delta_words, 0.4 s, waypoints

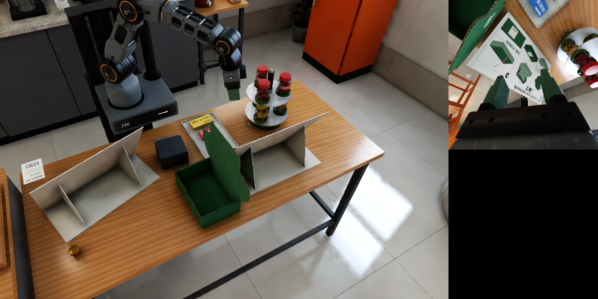R 40 687 937, 15 99 -1, 5 0 100, 60. Base. Camera 1864, 0 73 69, 100 0 0

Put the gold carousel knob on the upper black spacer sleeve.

R left 1 near 4 tipaway 0 B553496403
